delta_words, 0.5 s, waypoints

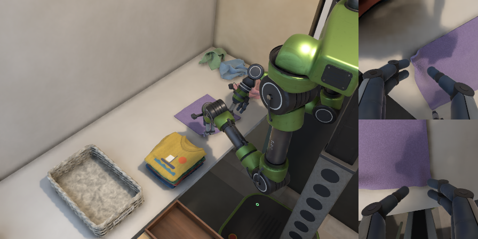R 293 1170 1196, -5 100 5, 78 0 63, 32, tips 0 -25 146, 12 24 147, -12 24 147. L 140 1168 1087, -3 99 15, -20 -15 97, 32, tips 0 25 146, 12 -24 147, -12 -24 147. Base. Camera 2050, 1 72 70, 100 -1 0

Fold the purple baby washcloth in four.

R left 2 up 23 near 2 tipnear 2 ccw 1 tipright 1 open 1t500501500i500500500m500500500 L left 8 up 26 away 12 tipnear 3 cw 9 close 1t500500500i500500500m500500500 B500500500
